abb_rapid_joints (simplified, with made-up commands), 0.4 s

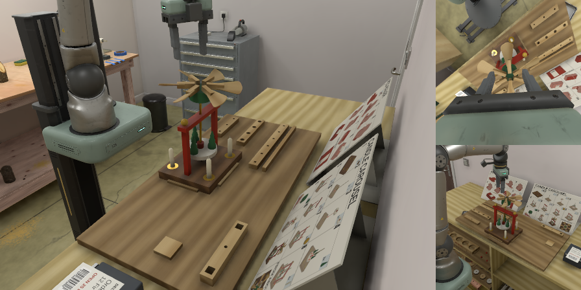R joints 27 3 26 97 1 80 -151, 456 -10 1199, 1 3 -100, 51 86 3, 60. Torso joints 518. Base. Camera 903 -687 1381, -42 77 -48, 88 48 -1
MoveAbsJ [27.1,2.6,25.6,97.5,0.8,79.9,-151.1], v10, fine, tool0;
g_MoveTo 60.3;
Set_torso [518.0];
Set_base [0.0,0.0,0.0];

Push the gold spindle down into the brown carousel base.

MoveAbsJ [27.8,4.2,24.4,95.9,3.1,84.7,-144.1], v30, fine, tool0;
g_MoveTo 17.8;
Set_base [0.0,0.2,0.0];
